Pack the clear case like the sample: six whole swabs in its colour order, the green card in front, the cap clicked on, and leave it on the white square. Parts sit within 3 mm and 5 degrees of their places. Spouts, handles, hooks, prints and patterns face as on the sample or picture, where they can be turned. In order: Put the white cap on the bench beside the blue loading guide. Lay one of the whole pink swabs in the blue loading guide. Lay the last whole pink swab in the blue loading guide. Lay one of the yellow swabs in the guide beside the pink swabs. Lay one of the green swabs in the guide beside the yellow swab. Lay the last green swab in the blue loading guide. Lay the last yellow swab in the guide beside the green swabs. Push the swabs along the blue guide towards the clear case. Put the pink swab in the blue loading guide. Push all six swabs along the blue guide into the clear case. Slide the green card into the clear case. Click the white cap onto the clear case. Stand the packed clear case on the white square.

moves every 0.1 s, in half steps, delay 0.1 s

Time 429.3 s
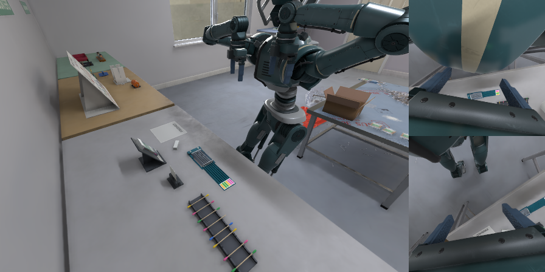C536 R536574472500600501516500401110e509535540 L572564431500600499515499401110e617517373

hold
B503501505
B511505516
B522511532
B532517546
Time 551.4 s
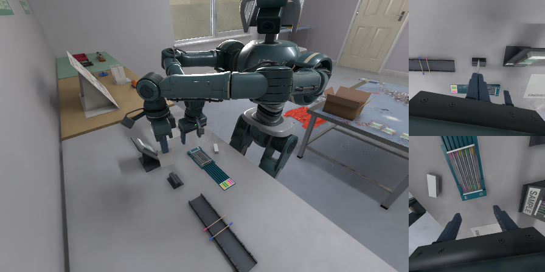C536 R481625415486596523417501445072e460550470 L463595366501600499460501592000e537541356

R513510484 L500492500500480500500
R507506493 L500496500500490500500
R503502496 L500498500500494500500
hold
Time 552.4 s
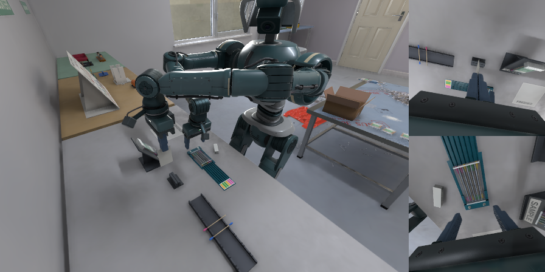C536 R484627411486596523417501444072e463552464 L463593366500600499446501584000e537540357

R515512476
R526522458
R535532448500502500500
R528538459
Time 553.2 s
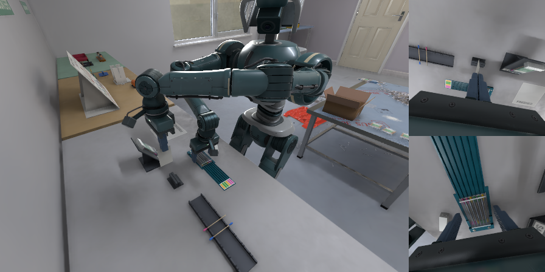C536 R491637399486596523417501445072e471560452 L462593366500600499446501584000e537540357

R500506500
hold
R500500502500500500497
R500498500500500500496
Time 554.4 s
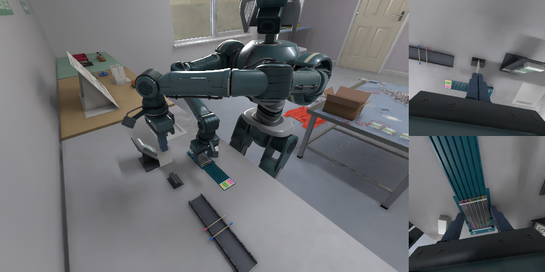C536 R491638399486596523417501445060e471561452 L462593366500600499446501584000e537540357

R500500500500500500497
hold
R500500500500500500497
hold
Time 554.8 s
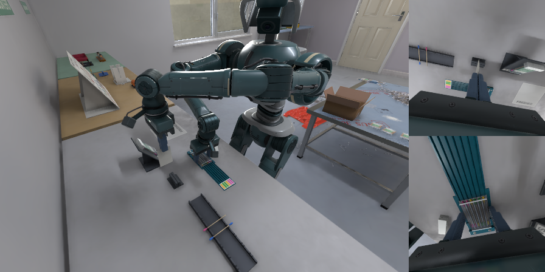C536 R491638399486596523417501445054e471561452 L462593366500600499446501584000e537540357

R500500500500500500497
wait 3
R500498500
R500486500
R500470502498500498500
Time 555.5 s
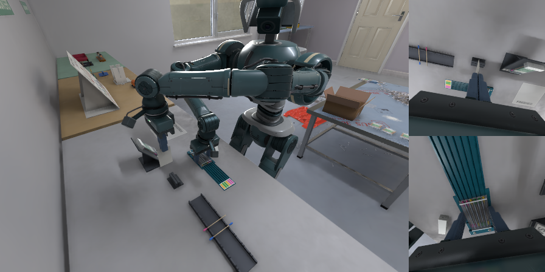C536 R491638399486596523417501445051e471560452 L462593366500600499446501584000e537540357

R497456506493500495500
R492448511485500491500
R488456520473500483500
R485468528462500474500 L502500502
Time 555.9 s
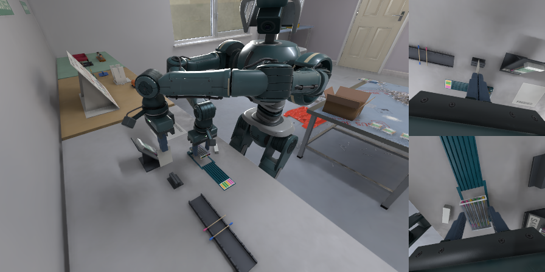C536 R490628401492599514417501445051e467556458 L462593366500600499446501584000e537540357

R484476531457500471500 L501500515
R483476533455500471500e454514634 L503498529
R481476533455500471500 L508496552
R481478533455500469500 L512494576500500502500
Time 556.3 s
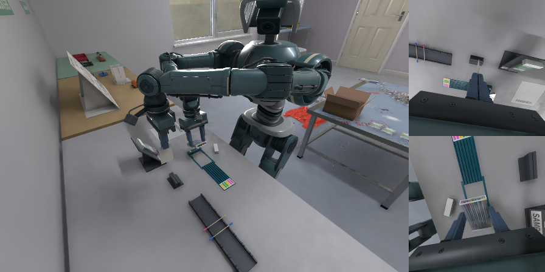C536 R487623408513597481417500444051e454556484 L463594370500600499446501584000e537539357

R481484537455500469500 L513494590e498474512
R478488539455500469500 L514496596500500502500e493476517
R478492541457500469500 L514496596500500502500
R476498542457500471500 L514496598500500502500
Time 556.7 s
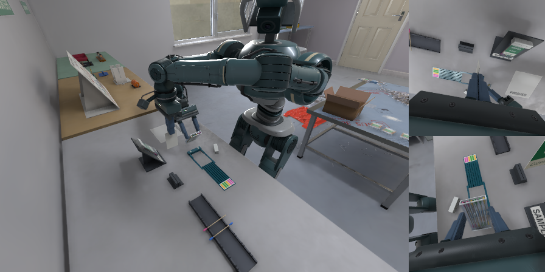C536 R483619416535579450417501444051e453565514 L466593390498600497446501584000e537535359

R473502544455500471500 L516494599
R473506546455500471500 L516494597500500502500
R475510546456500473500 L514496594500500502500
R476514542460500474500 L514496596500500502500
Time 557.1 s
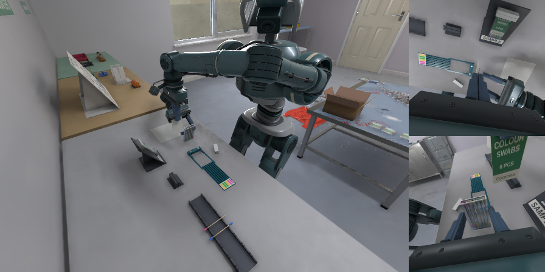C536 R477620426549549428417502445051e461576536 L470592411496600496446501584000e533532366

R482522531469500482500 L514496594500500502500
R490530519480500488500 L512500584500500502500
R497526507491498494500 L509510559
R500518500 L506518534
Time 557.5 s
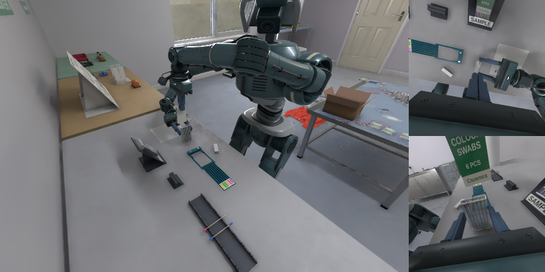C536 R473625432553527420417501445051e468585543 L473592430495600495446501584000e527530377

R500510498 L503518515500500500500
R502506500 L501514504
L500508500
L498506498
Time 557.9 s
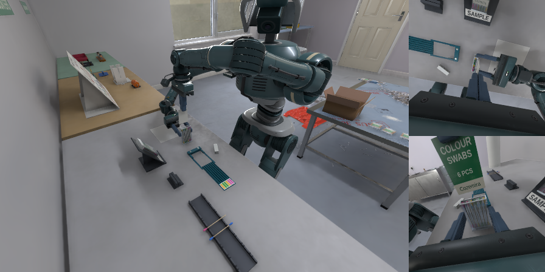C536 R473626432554526420417501444051e468587542 L473595433495600495446501584000e526531380

hold
hold
hold
hold
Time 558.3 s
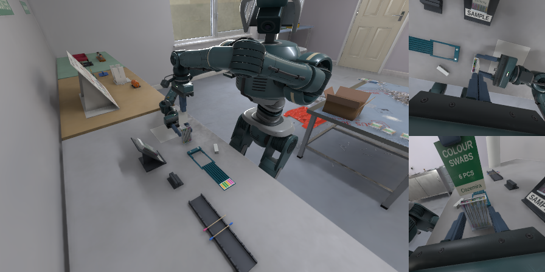C536 R473626432554526420417501444051e468587542 L473596433495600495446501584000e526531379

hold
L504508501498500500500
L506516501496500499500
L506518501496500499500
L504516501
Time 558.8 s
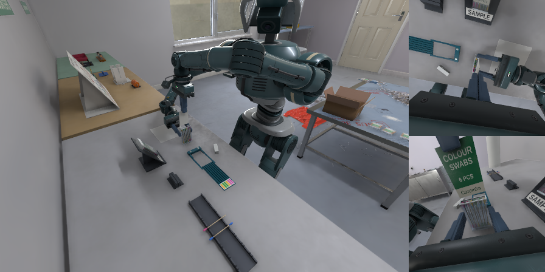C536 R473626432554526420417501444051e468587542 L474598433495600494446502584000e525531380

L502512500498500500500
L500508502
hold
L498504502500500498500
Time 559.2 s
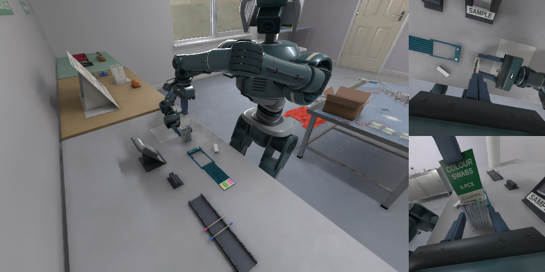C536 R473626432554526420417501444051e468587542 L474600433495600492446504584000e525532380

L498508500503500496500
L496514497505500495500
L495520493505500493500
L497528495503500493500
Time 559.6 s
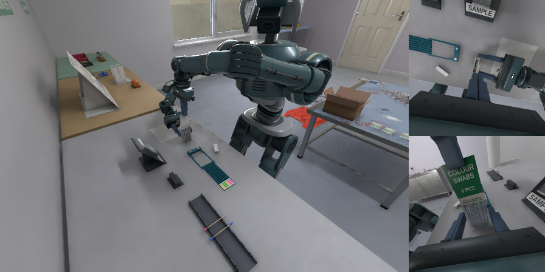C536 R473626432554526420417501444051e468587542 L474602433498600494446503584000e524534380

L498536498
L500544498
L500542498
L500536498
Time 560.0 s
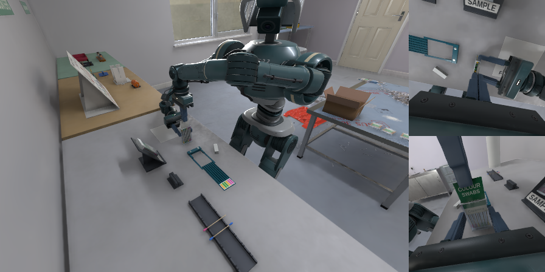C536 R473626432554526420417501444051e468587542 L473610433501600496446504584000e523539380

L500524498
L500514498
L500506498
L500504498
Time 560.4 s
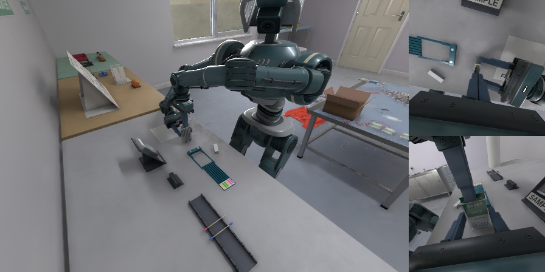C536 R473626432554526420417501444051e468587542 L473615433501600496446503584000e522542380

hold
hold
hold
L500500498500500500509
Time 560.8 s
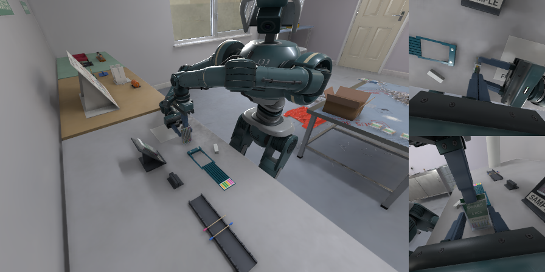C536 R473626432554526420417501444051e468587542 L473616433501600496446503584000e522542380

hold
hold
hold
L500490500500498500523
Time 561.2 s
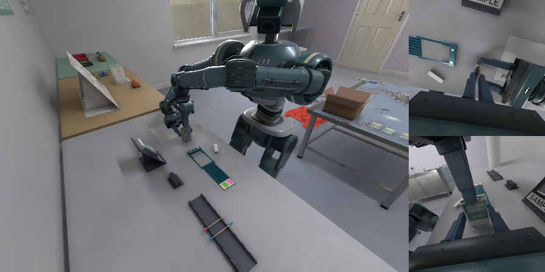C536 R473626432554526420417501444051e468587542 L474616432501600496446503584009e522542380

L500476500
L509468498500492500500
L526470493500478500500
L547482487502460500500
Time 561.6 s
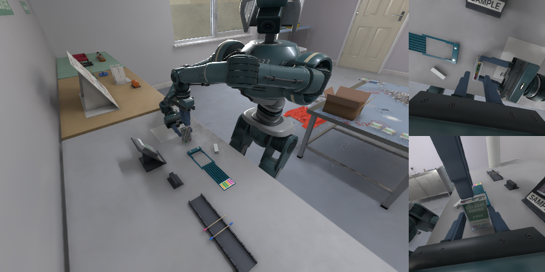C536 R473626432554526420417501444051e468587542 L475611432500600496442503581032e523539379

L565500480502446500500
L574522476500438500500e532470461
L576542474500434498500
R500506500 L576556476502434498500
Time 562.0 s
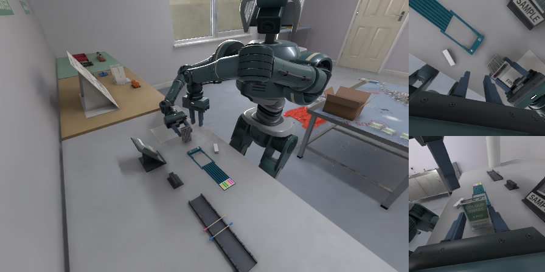C536 R473626432554526420417501444051e468587542 L490613427500600497414502550032e529533371

L574564477502436500500
L561558481502446500500
L545544486500460498500
L528528491500474498500
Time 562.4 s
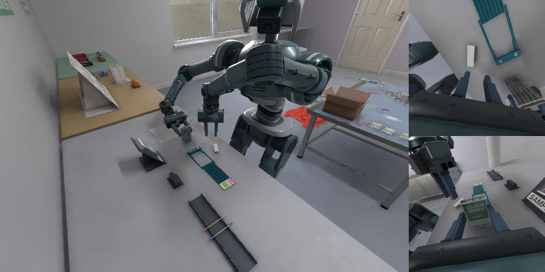C536 R473626432554526420417501444051e468587542 L504625422500600498400500509032e533532365

L515516495500486500500
L505508497500494500500
L500504498500496500500
L500502498
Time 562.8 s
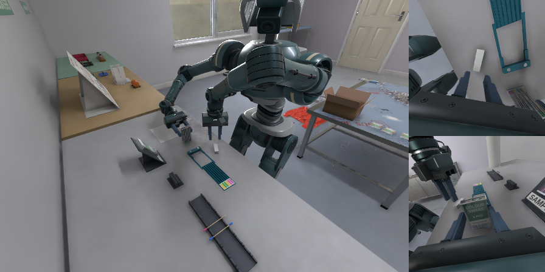C536 R473626432554526420417501444051e468587542 L508628421500600499400500499032e534533364

hold
hold
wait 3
L502506488
L503516474500498498500
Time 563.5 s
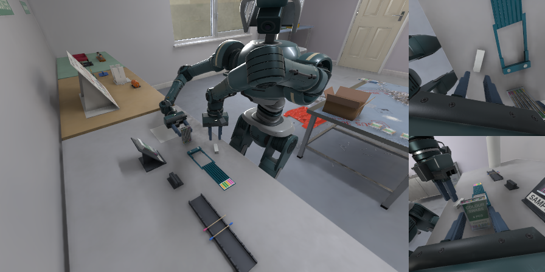C536 R473626432554526420417501444051e468587542 L508629421500600498400500498032e534533364

L504530466
L504538468500498500500
L504534480
L502522492
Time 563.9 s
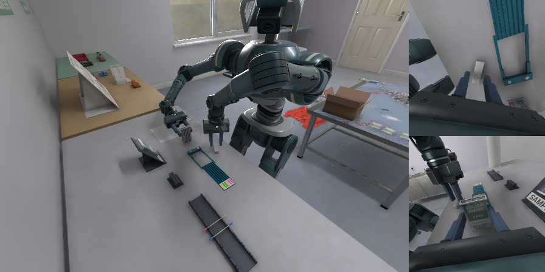C536 R473626432554526420417501444051e468587542 L509634415500600499400500497032e536536360

L498512500
L498506500
L500502500
L500500500500500500494
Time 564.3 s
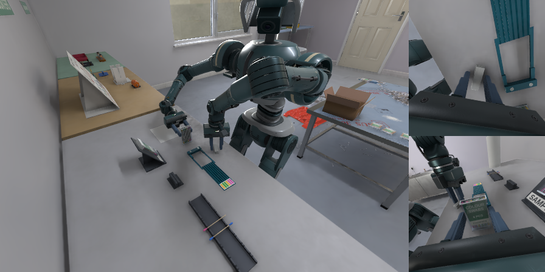C536 R473626432554526420417501444051e468587542 L509638414500600499400500496032e535538360

hold
L500500500500500500494
hold
L498500500500500500494
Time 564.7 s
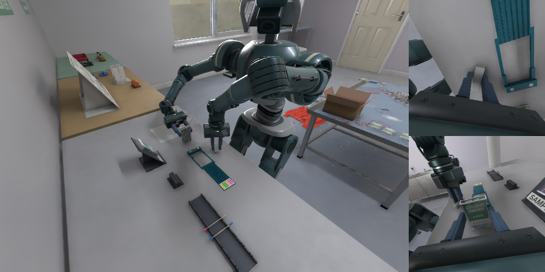C536 R473626432554526420417501444051e468587542 L509638414500600499400500496021e535538360

hold
L500500500500500500494
hold
L500498500500500500494
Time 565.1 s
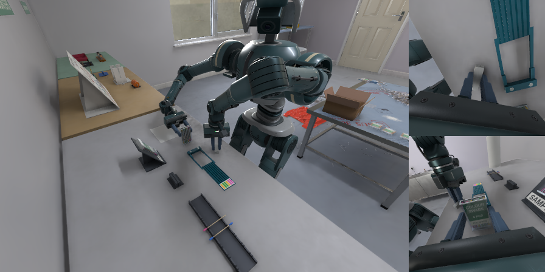C536 R473626432554526420417501444051e468587542 L509637414500600499400500496017e535538360

L498488500
L498472500
L493450505500506500500
L486434510500514500500
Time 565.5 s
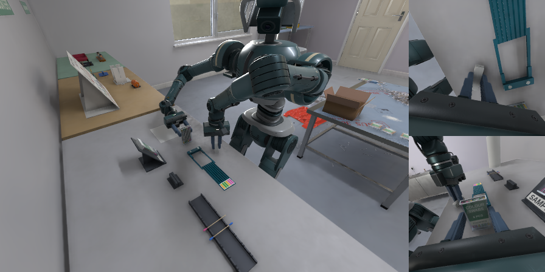C536 R473626432554526420417501444051e468587542 L509634414500600499400500496017e536536359

L470428521498530500500
L453430532498546500500
L442434538498554498500
L439440539500558500500
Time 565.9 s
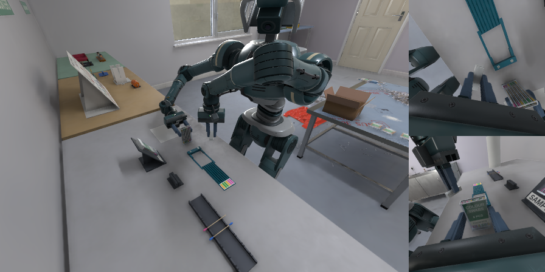C536 R473626432554526420417501444051e468587542 L502619418500600497402501519017e537530362

L437452541500562500500
L437466541498562500500
L439484541498560500500
L444500538500556500500
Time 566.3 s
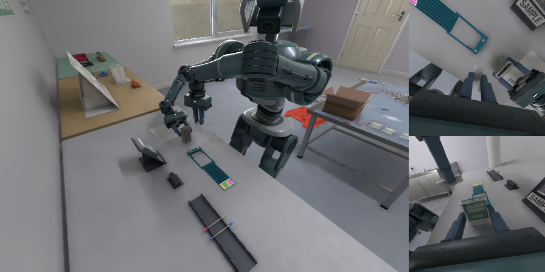C536 R473626432554526420417501444051e468587542 L489608427501600496420503560017e530531371

L456512528500542502500
L472520519500528502500
L486520508500514500500
L496514501500504500500
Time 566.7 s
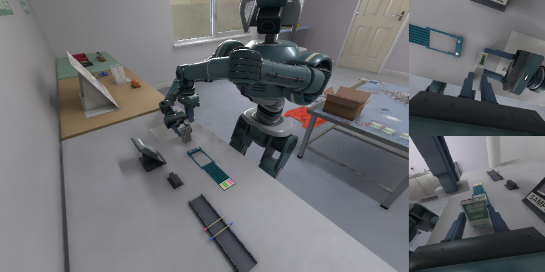C536 R473626432554526420417501444051e468587542 L479610434501600496444504583017e524537379

L498508500
L500506500
hold
hold
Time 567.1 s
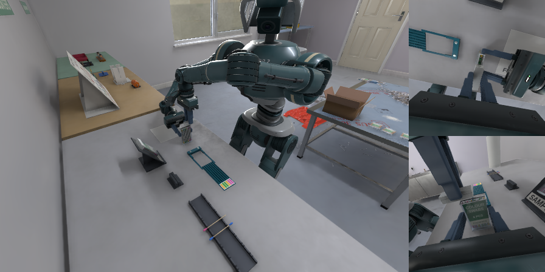C536 R473626432554526420417501444051e468587542 L478612435501600496446504584017e523538379

hold
hold
hold
L491502494
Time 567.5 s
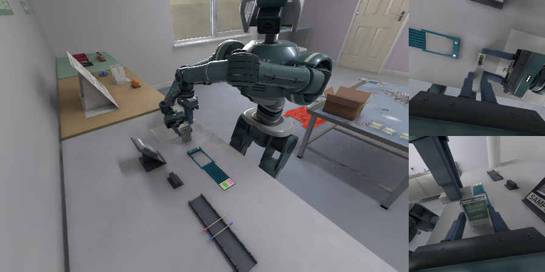C536 R473626432554526420417501444051e468587542 L478612435501600496446504584017e523538379

L480504488
L477506483
L477506483500502502500
L486510489
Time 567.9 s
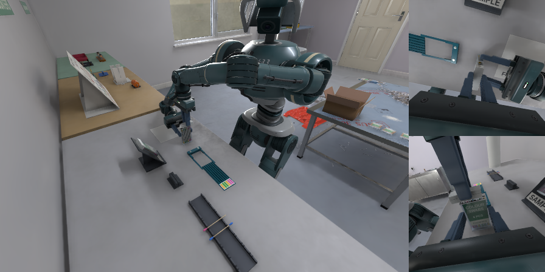C536 R473626432554526420417501444051e468587542 L475613432501600496446504584017e523540379

L494514497500500500500
L498516500
L498520500
L498526500
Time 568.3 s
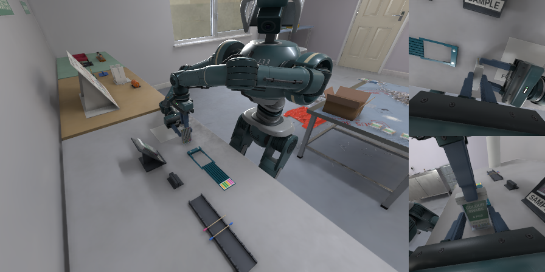C536 R473626432554526420417501444051e468587542 L473614431501600497446503584017e522541379

L500532498
L501536496
L501538496
L501540496
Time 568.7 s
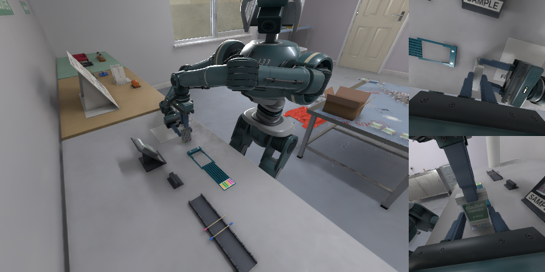C536 R473626432554526420417501445051e468587542 L473615431499600497446502584017e523541379

hold
R500506500502500500496 L500522498
R500506500502500500508
L500512498
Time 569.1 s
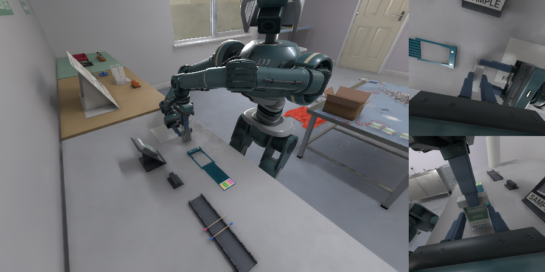C536 R473626432554526420417501444051e468587542 L473617431499600496446503584017e522543379

L502504498
L502498498
L502494498
L500492500
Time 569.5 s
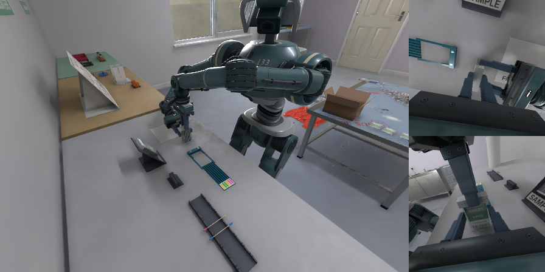C536 R473626432554525420417501444051e468587542 L473617431500600496446503584017e522542379

L500492500
hold
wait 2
L500494500500500500515
hold
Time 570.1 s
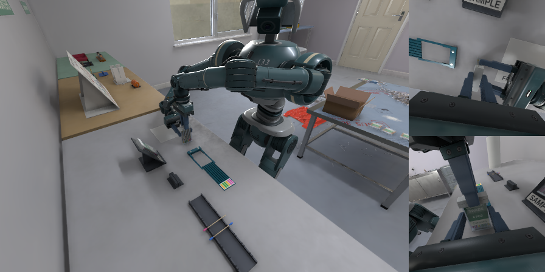C536 R473626432554525420417501444051e468587542 L473617431500600496446504584017e522542379

hold
hold
hold
hold
